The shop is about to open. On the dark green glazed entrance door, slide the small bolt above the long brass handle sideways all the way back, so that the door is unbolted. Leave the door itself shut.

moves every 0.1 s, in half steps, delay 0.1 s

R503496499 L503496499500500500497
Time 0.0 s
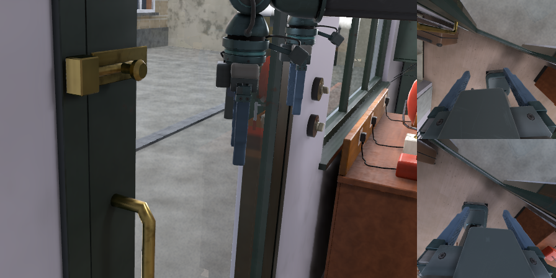C517 R551560514500600500502500600080e577497513 L515560429501600500502500600080e540497429

L499496494501502506500
L493496484503504511492
L486494470505506522500
L477488458507510530491
L475482449508512536500
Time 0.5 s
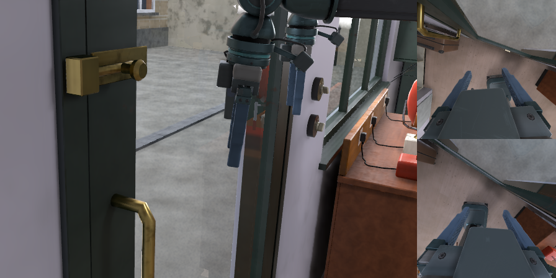C517 R551560514500600500502500600080e577497513 L511559422484599504508497600066e545497422

L472478450509514539495
L472472450509512539500
R502498501 L472468450509512539494
L474462451509512539500
L475456449507512537495
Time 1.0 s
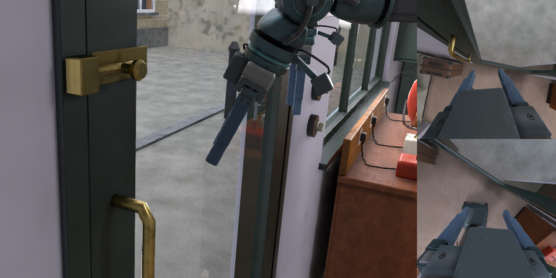C517 R551560514500600500502500600080e577497513 L504553411456589515520494598055e556497405

L477450450507512537500
L477446450509512539497
L476442452510512537500
L476438452510512537500
L477434450507512537500
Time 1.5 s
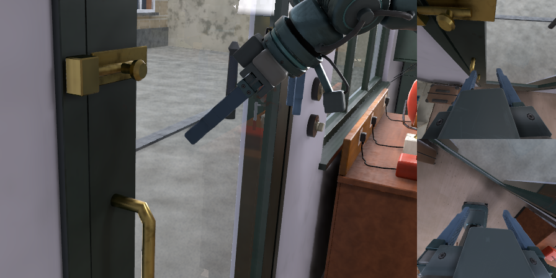C517 R551560514500600500502500600080e577497513 L497540398432568528533494594047e563497387

L477430450507512537500
L479432454508512536500
L483436459507512530500
L488448469506508525500
L493462481504504517500
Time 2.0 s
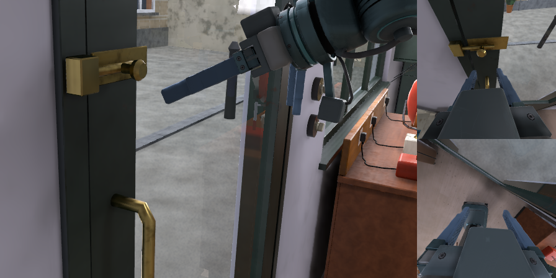C517 R551560514500600500502500600080e576497513 L492525387419544539543499590047e565497372

L496478491502502508500
L499488497
hold
L503494502500500500500
hold
L496496507
L483498513
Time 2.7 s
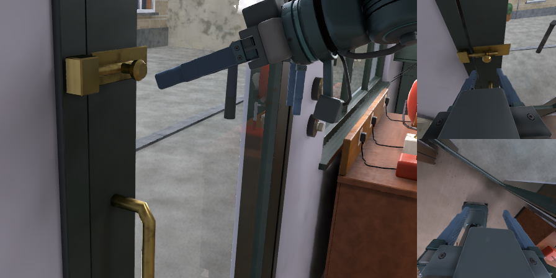C517 R551560514500600500502500600080e577497513 L491523385418540540544500590047e565497370

L470498519498502499500
L461498521
L461496521
L467496519500500500460
L476496516500500500460
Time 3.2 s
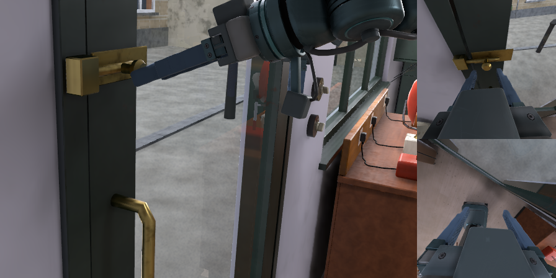C517 R551560514500600500502500600080e577497513 L481523390418541541545500589047e555497374

L485496509500500500460
L492496505
L498494503500500500460
L502494501500500500472
hold
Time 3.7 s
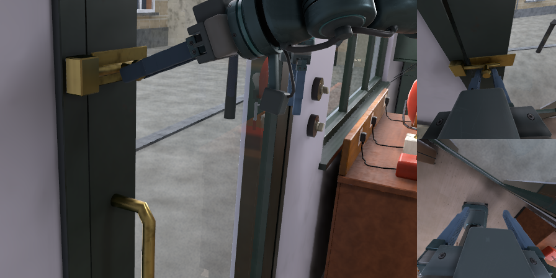C517 R551560514500600500502500600080e577497513 L479523392419541541545500589025e553497375

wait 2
L505494508
L510494518
L514494530
L519494538
L517494537
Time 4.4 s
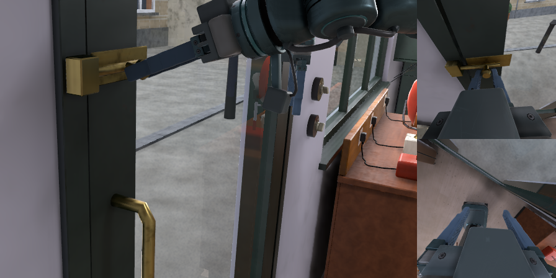C517 R551560514500600500502500600080e577497513 L481523396418541541545500589025e555497378

L517494534
L514494527
L512494526
L511494523
L513494525
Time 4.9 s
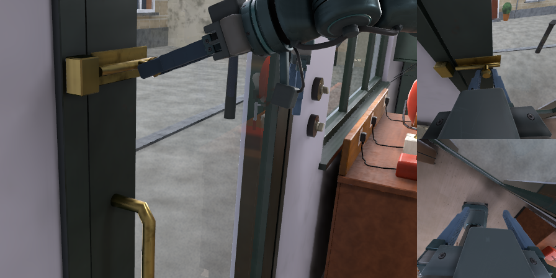C517 R550560514500600500502500600080e577497513 L483523400418541540544500590025e558497382

L512494526
R504496505
hold
L512494526
L511494523501504498517
L507494516
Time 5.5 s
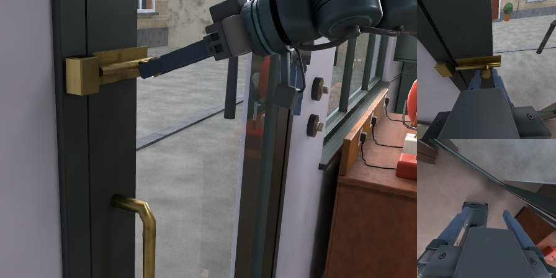C517 R551560514500600500502500600080e577497514 L483523400418541539543500590025e558497383

L505494508501504498521
L504494505
hold
R502496501
L503496499
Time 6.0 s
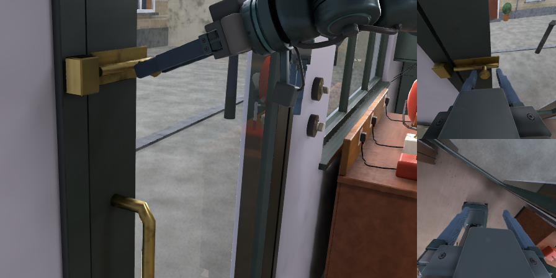C517 R551560515500600500502500600080e577497514 L483523401418541541545500589046e558497382

hold
L503496502500500500534
R503496502 L514496497
L526496488
L546496479
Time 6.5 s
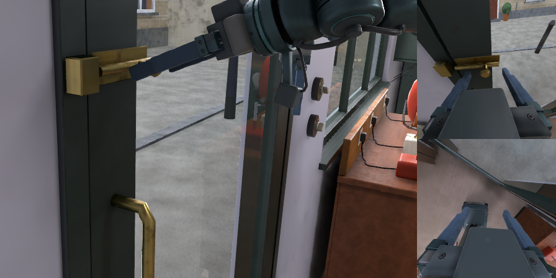C517 R551560514500600500502500600080e577497513 L485523399418541541545500589080e560497381

L559496473
L566496470
R503496499 L564496469
L552496476
L536496484
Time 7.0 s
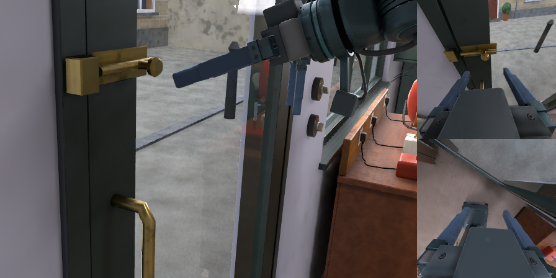C517 R551560514500600500502500600080e577497513 L500523392418541541545500589080e574497376

L519496493
hold
hold
hold
hold
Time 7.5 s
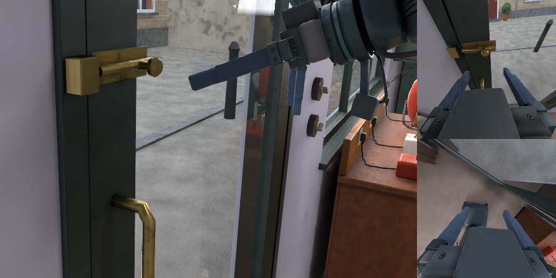C517 R551560514500600500502500600080e577497513 L502523391418541541545500589080e576497375

hold
hold
hold
hold
hold
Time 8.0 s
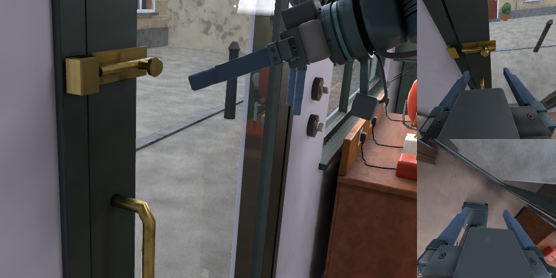C517 R551560514500600500502500600080e577497513 L502523391418541541545500589080e576497375

done
